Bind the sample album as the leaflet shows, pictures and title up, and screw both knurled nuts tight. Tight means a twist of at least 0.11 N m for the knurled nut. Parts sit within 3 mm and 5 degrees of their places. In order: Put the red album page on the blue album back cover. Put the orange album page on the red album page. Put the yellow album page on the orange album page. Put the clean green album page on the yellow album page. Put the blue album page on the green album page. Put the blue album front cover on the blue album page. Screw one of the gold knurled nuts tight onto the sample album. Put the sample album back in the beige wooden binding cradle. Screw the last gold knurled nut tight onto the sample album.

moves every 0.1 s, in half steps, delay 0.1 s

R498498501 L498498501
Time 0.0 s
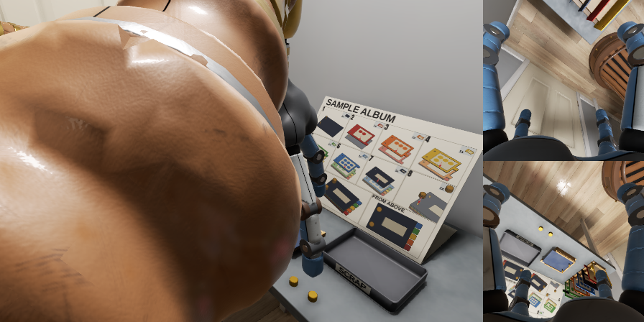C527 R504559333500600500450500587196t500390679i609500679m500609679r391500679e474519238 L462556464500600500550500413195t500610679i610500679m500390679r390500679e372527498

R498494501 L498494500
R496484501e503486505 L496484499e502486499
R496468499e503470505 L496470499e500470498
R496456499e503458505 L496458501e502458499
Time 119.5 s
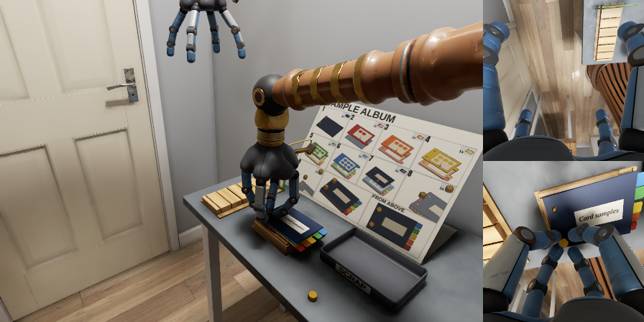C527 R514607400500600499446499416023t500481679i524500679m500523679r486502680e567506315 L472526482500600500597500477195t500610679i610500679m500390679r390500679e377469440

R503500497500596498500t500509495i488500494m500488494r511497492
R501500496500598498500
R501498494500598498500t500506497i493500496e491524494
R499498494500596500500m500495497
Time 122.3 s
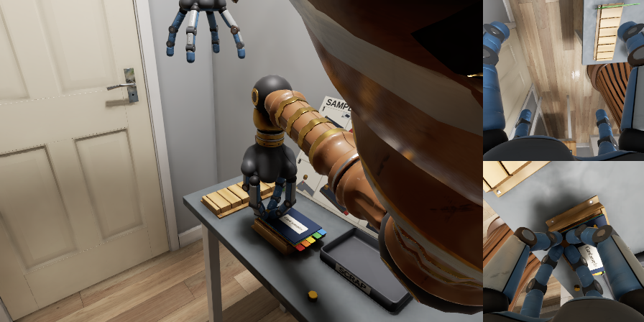C527 R514608400500600499581499441013t500484678i520499677m500516676r487500678e544547300 L472526482500600500597500477195t500610679i610500679m500390679r390500679e377469440

R502496499500496498500t500502499i498500499m500499499r503499498
R502480499500494500500t500499500i501500500m500501500r499500500
R500468498502486500500t500499500m500502500r499500500
R500474498502452500500t500498500i502500500m500502500r498500500e524476512
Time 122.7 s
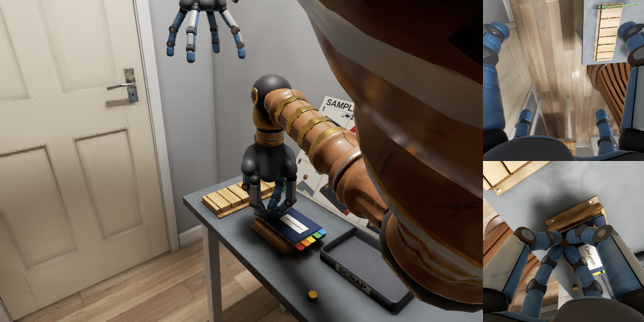C527 R515605400500600499583499444015t500483678i521499677m500517676r486500678e545546300 L472526482500600500597500477195t500610679i610500679m500390679r390500679e377469440

R499490496500416500500t500496500i503500500m500504501r495500500e531466515
R501498496498402500500t500496500i503500501m500504502r492500501e531462515
R499500498498400501500t500501501i502501502m500504503r500500501
R499498498500398502500t500504501i499501502m500500502e527464517
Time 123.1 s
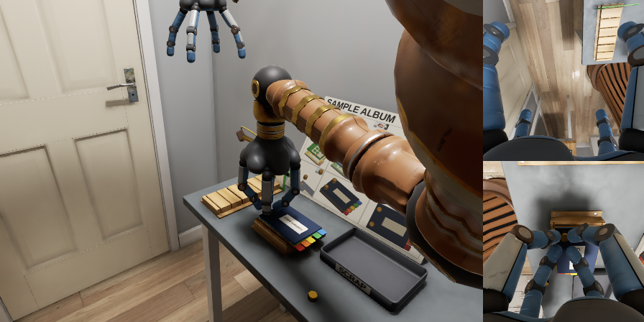C527 R515604400501600500600499503022t500479678i523499677m500520677r481500678e552539303 L472526482500600500597500477195t500610679i610500679m500390679r390500679e377469440

R500496498500398502500i497500501m500498501
R501496496500400502500t500506500i495500500m500496500r505500500e525462516
R501498496500400502500t500506500i495500500m500495500r505500500
R500498498500400502500t500506500i495500500m500495500r505500500e521462517
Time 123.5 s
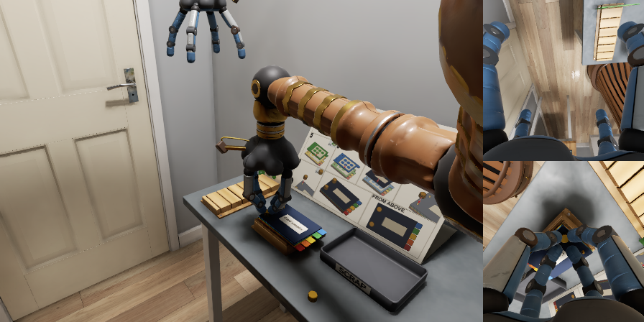C527 R514604400501600500568500573014t500485679i521500679m500519679r486500679e559531305 L472526482500600500597500477195t500610679i610500679m500390679r390500679e377469440

R499498498500400502500t500506500i495500500m500495500r506500500
R500496498500400500500t500506499i494500499m500495500r506500499e516462518
R500498498500402500500i494500500m500495500r506500499
R501498496500404502500i494500500m500494500
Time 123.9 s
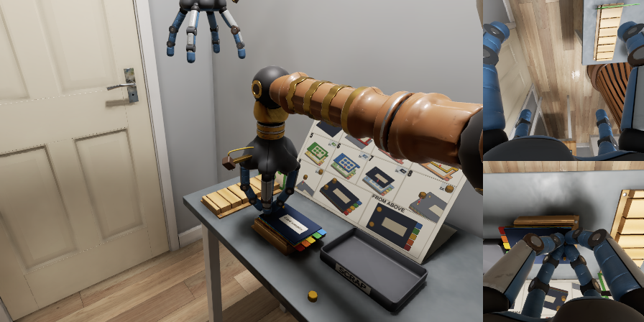C527 R514604400501600500498500600005t500490680i515500679m500514680r489501681e563523308 L472526482500600500597500477195t500610679i610500679m500390679r390500679e377469440

R499498496500404502500i494500499m500493499e510466517
R499496498500404500500i492500499m500492499
R499496498500404500500t500507496i492500495m499492495r511499494
R499498498500404502500t500515492i481500488m499481488r522499487e506468518
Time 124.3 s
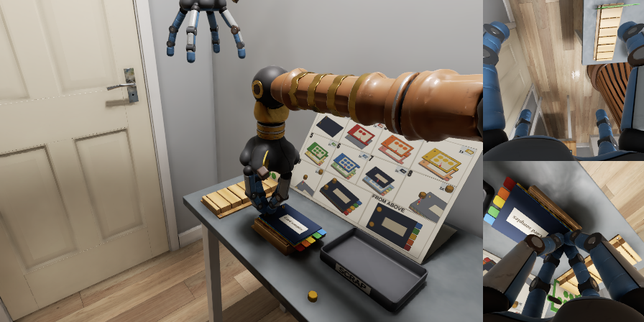C527 R514604400501600500437501578003t500490681i513500681m501512681r489501681e565517310 L472526482500600500597500477195t500610679i610500679m500390679r390500679e377469440

R500498498500404500500t500524486i470500479m499470478r533499478
R501498496500404500500t500527482i465500474m499465473r538499472
R499498496498404501500e500472516
R500498498500404500500
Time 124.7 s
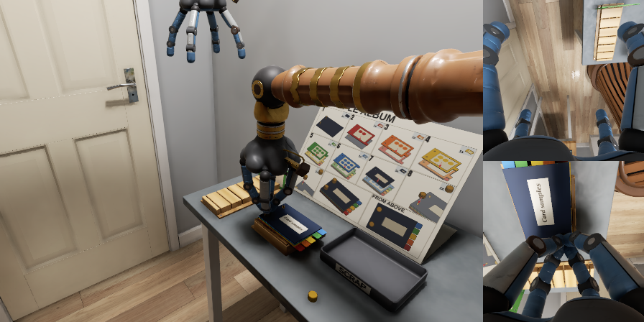C527 R514604400500600500400500505000t500492680i511501679m501510680r491502680e567509313 L472526482500600500597500477195t500610679i610500679m500390679r390500679e377469440

R500498498500404500500
R499498496500404500500e499474514
R499498498500404502500
R500496498500404502500
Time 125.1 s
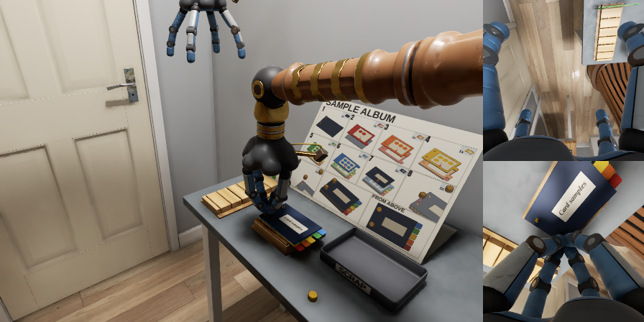C527 R514604400501600500423500436000t500493680i511501679m501510680r491502680e568504315 L472526482500600500597500477195t500610679i610500679m500390679r390500679e377469440

R501498496500404500500e499478512
R499498496500404500500e498470516
R499496498500406500500e495466519
R499498498500408500500e495454521
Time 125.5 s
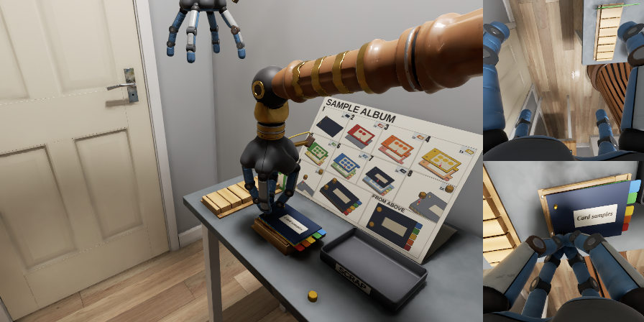C527 R514604400501600499487499401000t500493680i511501679m501510680r491502680e568497318 L472526482500600500597500477195t500610679i610500679m500390679r390500679e377469440

R500498498500408502500e493452523
R500502498500430502500
R500514498500468500500
R499526496500500500500
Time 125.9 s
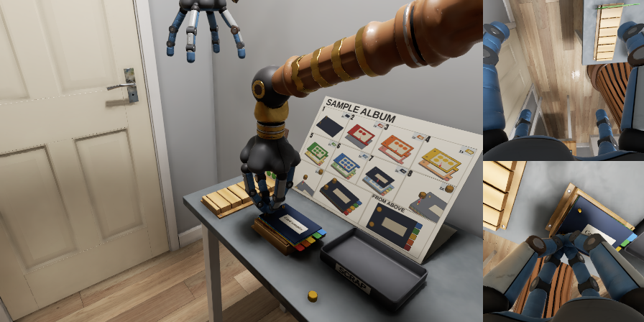C527 R514605400501600499543499410000t500493679i511501679m501510680r491502680e567491321 L472526482500600500597500477195t500610679i610500679m500390679r390500679e377469440

R501532496500518500500e489522502
R501540494500540502500e492550490
R501540494500570502500e493580478
R501540494498590500500e488576479
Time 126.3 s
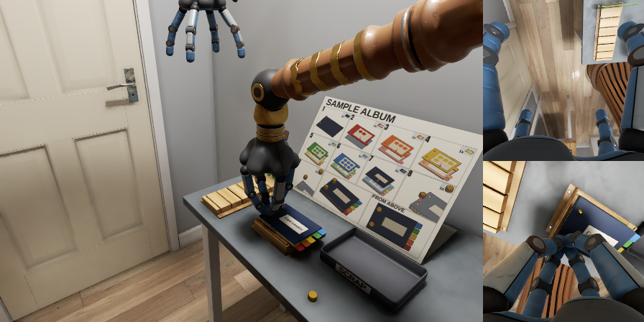C527 R514605400500600501523501403000t500494679i510502679m501511680r490503680e568497318 L471525481500600500597500477195t500610679i610500679m500390679r390500679e377469440

R501540494498596501500e486558489
R502538492498596501500e487546493
R502538492498596501500e487542493
R502538492498596501500
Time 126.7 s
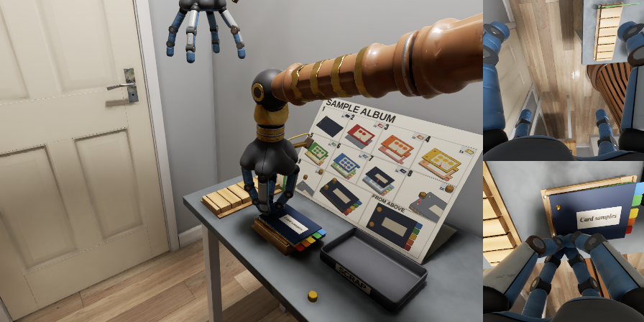C527 R514605400501600501462501407000t500494679i510502679m501511680r491503680e568502316 L472526481500600500597500477195t500610679i610500679m500390679r390500679e377470440

R502538492498596501500
R502538492498598501500
R500538492500600500500e484544490
R500538492500600500500e486540489
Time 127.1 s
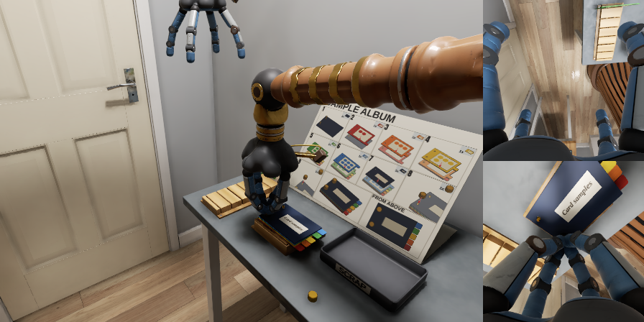C527 R514605401501600500406501465000t500494679i510502678m501511680r491503680e566510314 L472526481500600500597500477195t500610679i610500679m500390679r390500679e377469440

R500538490500600502500e485546486
R500538490500600502500e483550486
R500538490500600502500e481550485
R498538489500600502500e479550485
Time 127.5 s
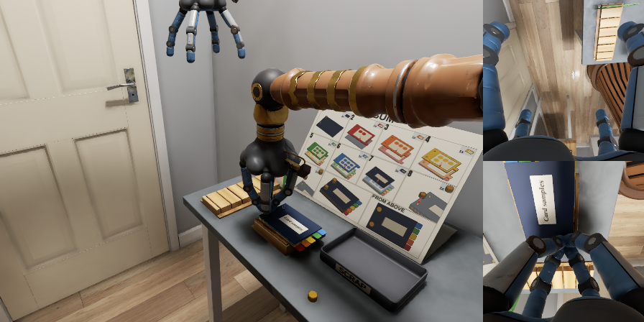C527 R515605401501600500404501529000t500494679i510501678m501511680r490503680e565514312 L472526482500600500597500477195t500610679i610500679m500390679r390500679e377469440

R496538489500602502500t500524484i467499476m499465474r539498474e479550485
R496538491500602500500r540498473e476550486
R496538491500600500500t500525483r539497474e475550486
R496538489498574500500r537497472
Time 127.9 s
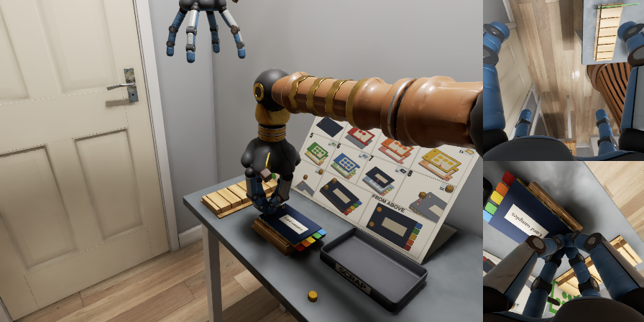C527 R515605401500600501459500591000t500492680i510500678m503511680r492503681e563523308 L472526481500600500597500477195t500610679i610500679m500390679r390500679e377469440

R496538491498534500500r538497473
Rr535496471
Rr538497473
Rr535497476
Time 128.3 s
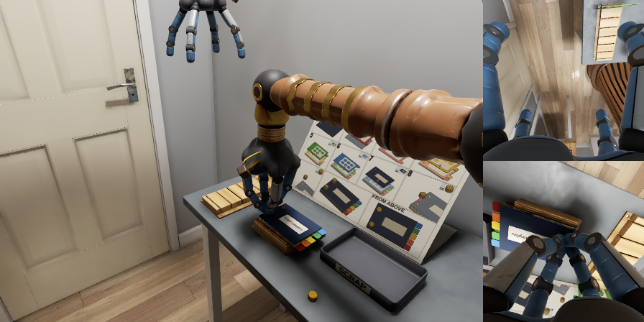C527 R515605401501600501481499598000t500492680i510500678m503511680r493503681e562525308 L472526481500600500597500477195t500610679i610500679m500390679r390500679e377469440

Rt500521486i472500481m497469478r533497478
R496538491498500501500t500505493i489500491m497487489r512497489
R496522491498498501500t500490498i507500499m497507498r491497497
R494498490498496500500t500487501i513500501m497511499r483497501
R496484491498474500500t500487502r483496500
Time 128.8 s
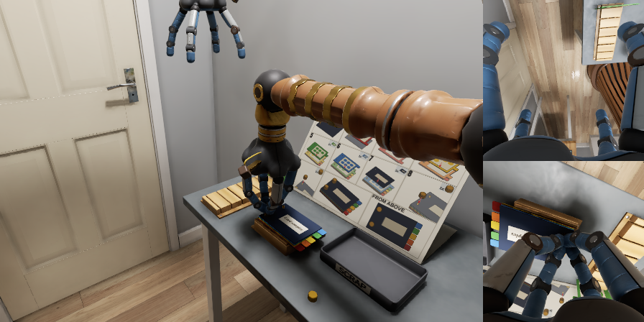C527 R515606400500600500479500598008t500488677i511500675m502515678r489502678e562525307 L472526482500600500597500477195t500610679i610500679m500390679r390500679e377469440

R499482494500440500500e511470513
R499490496500418500500r497500499e510464517
R501498496500412500500t500502499m499500500r499500500e509466516
R500500498500412502500t500506499i496500500m500495500r504500500
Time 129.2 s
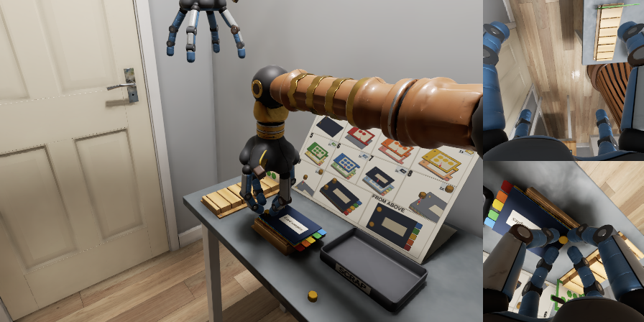C527 R514603400501600500435500576026t500477679i523500679m500523679r476500678e565518310 L472525481500600500597500477195t500610679i610500679m500390679r390500679e377469440

R500498498500412502500t500505500
R499500496498412500500t500504500i495500500m500495500r504500500e502472517
R499498498500412500500t500504500i495500500m500495500r504500500
R499498498500410500500t500505500i495500500m500495500r504500500
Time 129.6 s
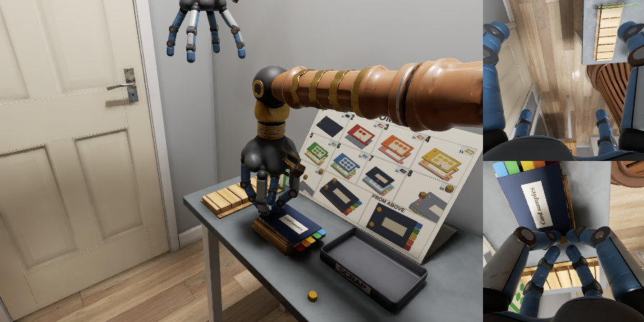C527 R514604400501600499402501518015t500483679i519500679m500518679r479500678e567512312 L472526482500600500597500477195t500610679i610500679m500390679r390500679e377469440

R499498496500412500500t500504500i495500500m500494500r504500500e501474515
R500506498500436500500t500505500i495500500m500494500r505500500
R500518498500472502500t500505500i495500500m500494499r505500500
R499526496500502502500t500505500i494500499m500494499r505500500
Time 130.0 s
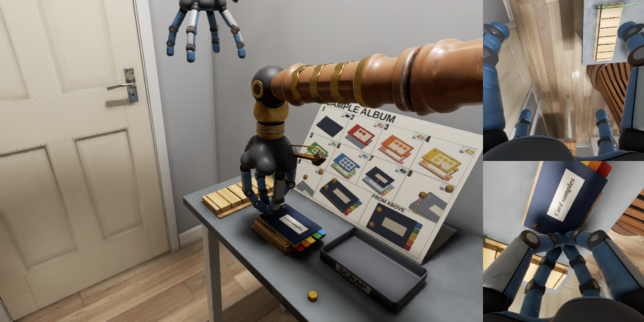C527 R514605400501600499407500464004t500489679i514500680m500512680r484500679e567509313 L472526482500600500597500477195t500610679i610500679m500390679r390500679e377469440

R501528496500518500500t500505500i493500499r505500500
R499534496500544500500r506500500
R497536493500576500500i493499498r507499499e485536494
R497536493500594500500t500502499r504499498e483540492
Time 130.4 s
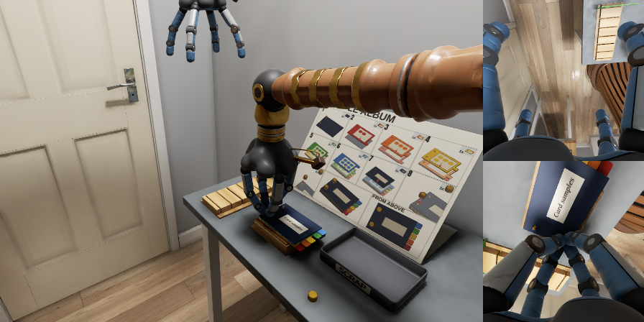C527 R515605400501600500401501487000t500492680i513501682m502512681r487501681e566512313 L472525481500600500597500477195t500610679i610500679m500390679r390500679e377469440

R500536492498600501500t500507496i486500492m497488494r510498494e482546490
R500536492498602501500e480548487
R498536491500602500500i484502491m495489494r510498494e478548487
R498536491500600500500t500507496i483502491m494488494r511498494e476548486
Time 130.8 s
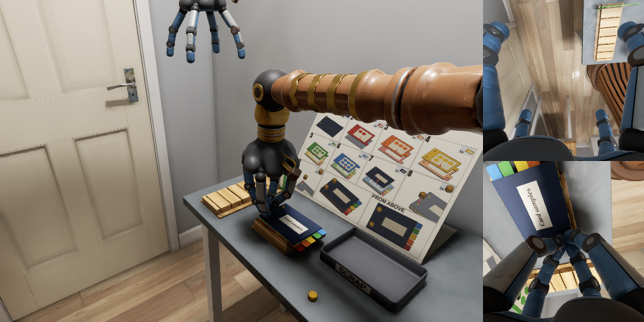C527 R515605400500600500418500558000t500493679i515498682m506510680r488502680e564519310 L472526481500600500597500477195t500610679i610500679m500390679r390500679e377469440

R498536491500600500500t500508496i481502490m493487493r512498493e475550486
R496534491500598500500t500509495i480503489m492486492r513497492e474548488
R496534493498568500500i479503489m491484492r514497492
R497534493498528500500t500510494i478504487m490483490r515497491
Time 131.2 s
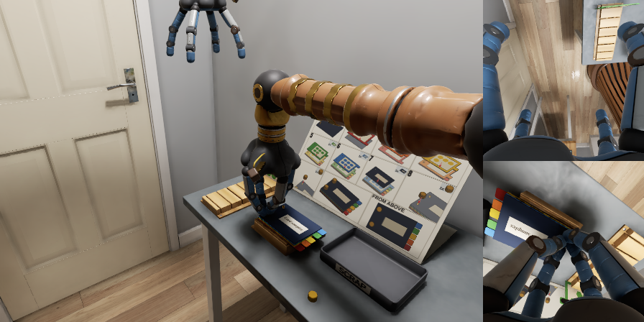C527 R515606400500600500475500597000t500494678i514496682m510510679r489504679e561525308 L472526481500600500597500477195t500610679i610500679m500390679r390500679e377469440

R497534493500508500500i477504487m490482490r516496491
Rt500511493i476504485m490481489r517496489
R497532493t500512493i475504485m490480488r518496489
R496514493t500513492i474504484m490479487r519496488
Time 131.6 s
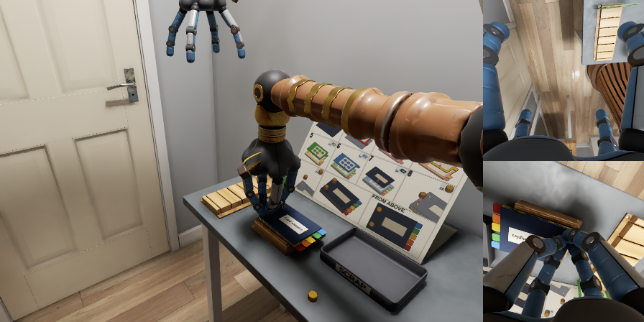C527 R515606400500600500481500598000t500494678i514496682m510509679r490504679e561525307 L472526481500600500597500477195t500610679i610500679m500390679r390500679e377469440

R496490493i473504484m492478487r520496488
R498466491500496500500t500508494i480504487m493484490r514496491
R503444488500486500500t500491501i498504495m493500496r499496497
R512442464500476500500t500483500i511504497m493516500r485497500e534470487
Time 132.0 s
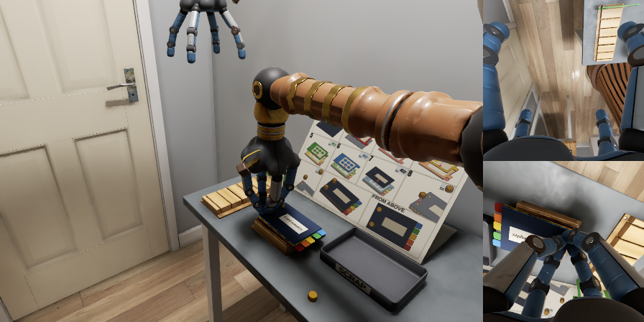C527 R514603400500600500479500598000t500493678i513496681m508509679r489503679e562525307 L472526482500600499597500477195t500610679i610500679m500390679r390500679e377469440

R523450438500468500500t500484501i513504498m496518501r485498500e549474464
R532476417500466500500t500486501m495519502r486499501e552490442
R536504408498464500500m496512501r493500501
R537518402498464500500m495506499r498500500
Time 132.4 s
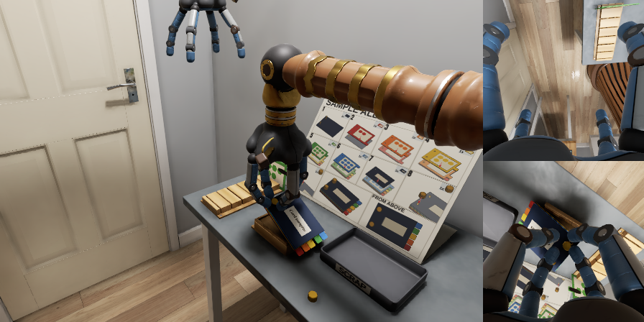C527 R520593385500600501455499589036t500475679i526500678m504530680r473500679e576521294 L472526481500600500597500477195t500610679i610500679m500390679r390500679e377469440

R539522402496466499500
R542530405496466499500m489493498e540496423
R544536409496466499500m488491498e536492424
R536538424498468500500m490491498e526492440
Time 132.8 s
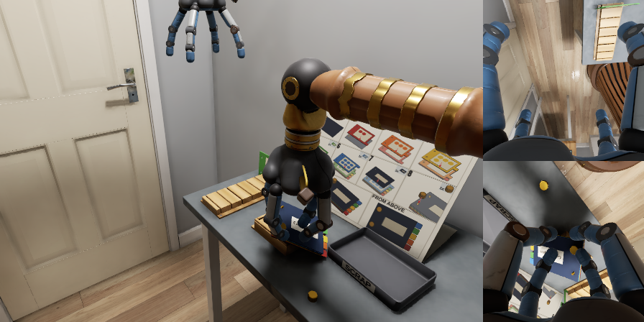C527 R526597367500600501434499575044t500473679i527500679m507536679r472500679e583522279 L471526481500600500597500477195t500610679i610500679m500390679r390500679e377469440

R525536446498468500500m489492498e517492461
R513524470499478498500m491494499
hold
R500500498498500500500m497496500
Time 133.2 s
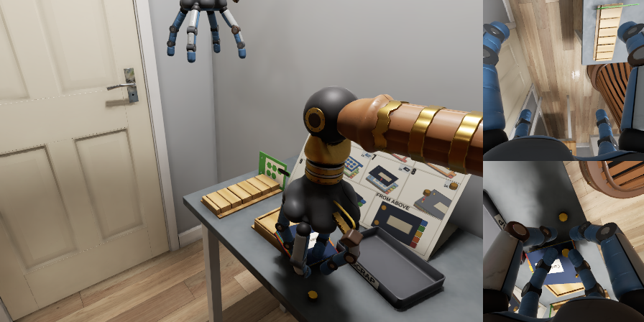C527 R532604355500600500418500557035t500472679i527500679m496527678r473500679e588520268 L472526482500600500597500477195t500610679i610500679m500390679r390500679e377469440

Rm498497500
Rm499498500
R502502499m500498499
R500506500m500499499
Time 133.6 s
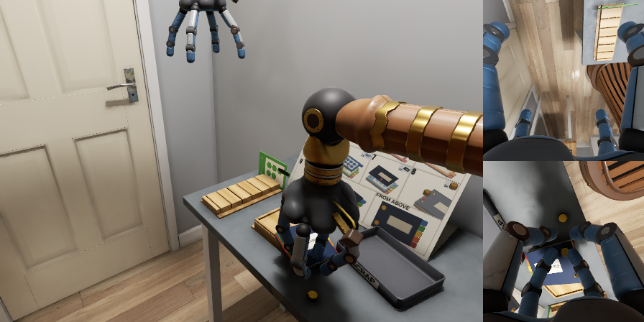C527 R531604355500600499418500558034t500473679i527500679m497526679r473500679e588520268 L472526482500600500597500477195t500610679i610500679m500390679r390500679e377469440

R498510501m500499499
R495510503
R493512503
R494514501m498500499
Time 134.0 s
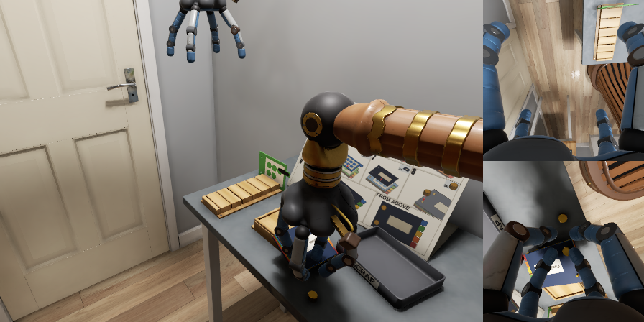C527 R531607356500600499418501558034t500473679i527500679m500526679r473500679e586522270 L472526482500600500597500477195t500610679i610500679m500390679r390500679e377469440

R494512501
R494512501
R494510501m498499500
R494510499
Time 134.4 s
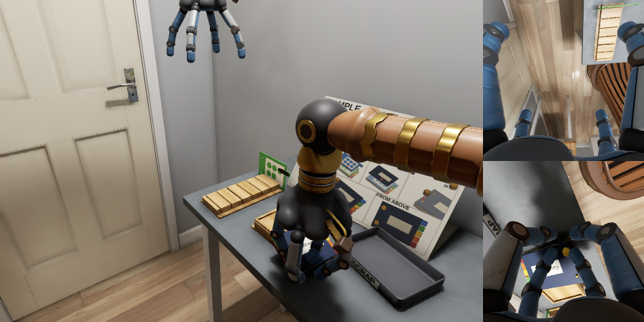C527 R529609357500600500418500558034t500473679i527500679m500526677r473500679e585523270 L472526482500600500597500477195t500610679i610500679m500390679r390500679e377469440

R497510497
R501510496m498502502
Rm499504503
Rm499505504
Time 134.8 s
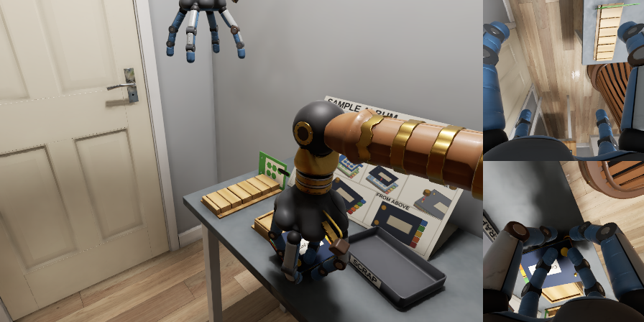C527 R528610357500600500418500558031t500473679i527500679m500523676r473500679e585523270 L472526482500600500597500477195t500610679i610500679m500390679r390500679e377469440

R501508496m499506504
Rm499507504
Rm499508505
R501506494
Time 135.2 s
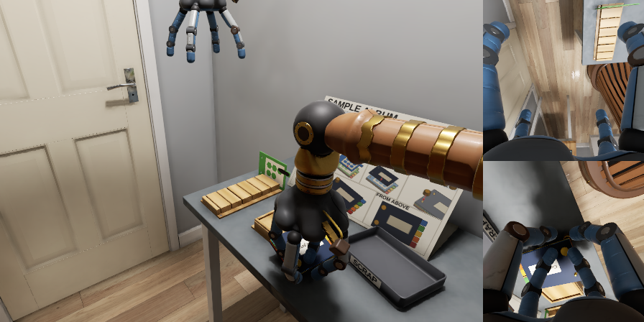C527 R528610357500600500418500558031t500473679i527500679m500523677r473500679e585523270 L472526482500600500597500477195t500610679i610500679m500390679r390500679e377469440

R502502492m498510505
R500500492m499510505
R497500493
R495496495m500509504
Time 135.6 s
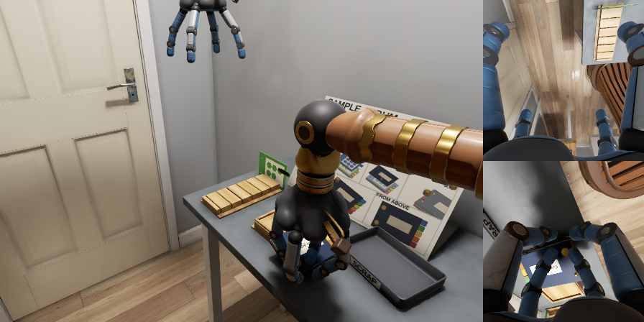C527 R529609356500600500418500558034t500473679i527500679m499526679r473500679e585523270 L472526482500600500597500477195t500610679i610500679m500390679r390500679e377469440

R495494495
R495492495
R495490495m501504501
R495492495m501501500
